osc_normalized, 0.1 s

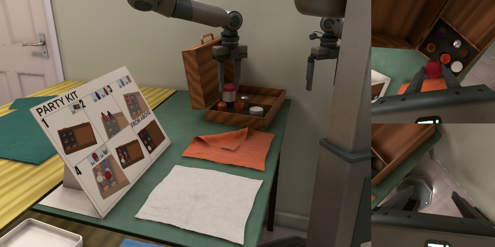R 372 -239 130, 0 0 -100, 0 -100 0, 128. L 414 179 160, 0 0 -100, 1 -100 0, 53. Base. Camera -759 732 558, 88 -28 -39, -31 -95 -3

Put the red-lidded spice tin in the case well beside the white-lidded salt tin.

[0.000, 0.000, 0.000, 0.000, 0.000, 0.000, -1.00, 0.018, -0.142, 0.015, 0.000, 0.000, 0.000, 0.36, 0.000, 0.000, 0.000]
